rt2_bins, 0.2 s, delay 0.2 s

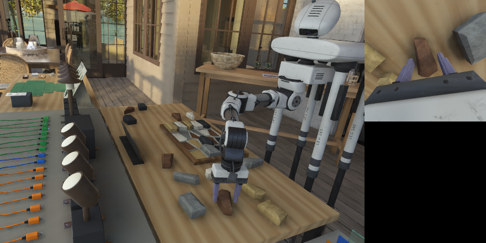R 811 338 34, 1 0 -100, 94 -33 1, 60. Base. Camera 1280 914 564, -41 -84 -35, -91 41 8

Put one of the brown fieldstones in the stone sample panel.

0 128 128 131 128 128 128 176 128 128 128
